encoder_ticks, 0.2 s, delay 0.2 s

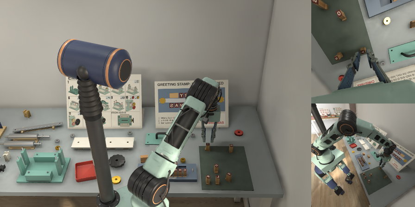R joints -18 49 25 81 -23 55 -6, 514 324 887, -1 0 -100, -82 58 1, 26. Torso joints 357. Base. Camera -286 -713 2015, 37 73 -58, 88 -47 -4
1844,2610,2333,2966,1789,2678,1976,26,357,0,0,2048

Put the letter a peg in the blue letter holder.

1842,2614,2329,2970,1785,2663,1980,26,357,0,0,2048
